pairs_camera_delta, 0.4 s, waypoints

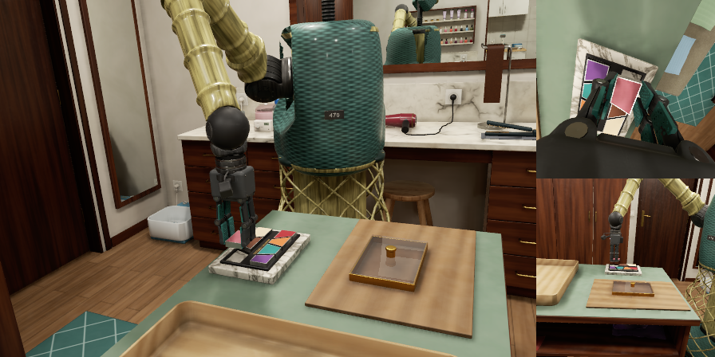R -66 119 953, 6 95 29, -92 -6 39, 38. Base. Camera 464, -7 -95 -29

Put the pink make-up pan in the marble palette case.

position x=-6 y=+13 z=+7 rotation rx=+0.0 ry=+1.9 rz=+0.5 grip=-16 | base forward=+0 left=+0 turn_left=+0.0
